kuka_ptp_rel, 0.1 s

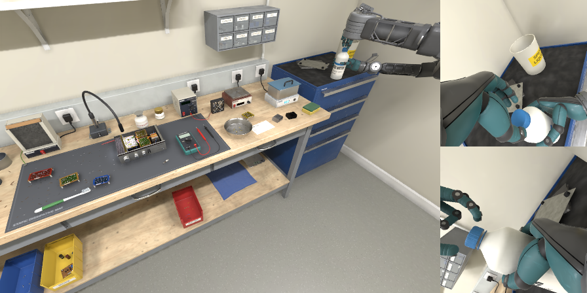R joints 12 35 -37 98 67 4 66, 585 -89 831, 35 93 8, 93 -34 -10, 50, tips 14 17 124, 23 82 125, 5 81 124, -12 85 121. L joints 91 13 -91 82 73 -58 31, 581 -107 932, 0 2 -100, -72 69 2, 47, tips 15 -16 125, 24 -78 125, 6 -78 125, -10 -40 66. Torso joints 495. Base. Camera -143 1365 1346, 62 -42 -66, -56 -83 -1

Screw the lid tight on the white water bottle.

R: PTP_REL {A1 0.19, A2 0.60, A3 -0.20, A4 0.13, A5 0.16, A6 0.19, A7 0.38}
R: GRIP(35.0)
L: PTP_REL {A1 0.00, A2 -0.55, A3 0.08, A4 -0.56, A5 0.01, A6 -0.06, A7 -0.03}
L: GRIP(47.8)
